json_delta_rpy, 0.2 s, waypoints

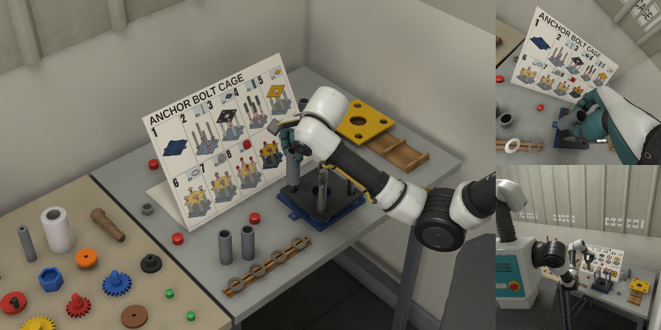R 521 -343 235, 0 0 -100, 67 -74 0, 23, tips 17 30 125, 21 69 126, 4 67 126, -10 41 66, -22 39 60. Base. Camera 193 784 1237, 27 -70 -66, -94 -34 -2

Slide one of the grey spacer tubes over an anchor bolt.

{"arm": {"position": {"x": -32.0, "y": -28.0, "z": 26.0}, "rotation": {"roll": 0.0, "pitch": 0.2, "yaw": 0.0}, "grip": 0.08, "thumb": {"thumb_x": 0.0, "thumb_y": 15.9, "thumb_z": -4.4}, "index": {"index_x": -0.2, "index_y": -7.4, "index_z": -1.7}, "middle": {"middle_x": 0.3, "middle_y": -8.2, "middle_z": -2.7}, "ring": {"ring_x": -0.1, "ring_y": -0.2, "ring_z": -0.4}, "little": {"little_x": 0.7, "little_y": 0.3, "little_z": -0.4}}, "base": {"forward": 0.1, "left": -0.1, "turn_left": 0.0}}
